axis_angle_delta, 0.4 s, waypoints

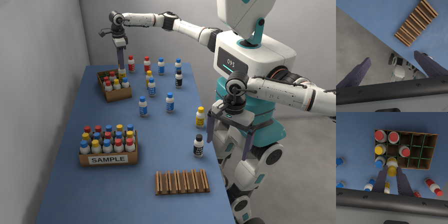R 472 -517 174, 0 0 -100, -13 -99 0, 26. L 361 300 214, 0 0 -100, 42 -91 0, 128. Base. Camera 872 880 919, -35 -72 -60, -90 44 0

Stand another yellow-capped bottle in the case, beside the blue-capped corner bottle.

right position: 0.0 0.0 -4.5; rotation: 0.23 -0.05 0.97 0.1; gripper: 0.0
left position: 0.1 -0.1 0.0
base: 0.0 0.0 0.0
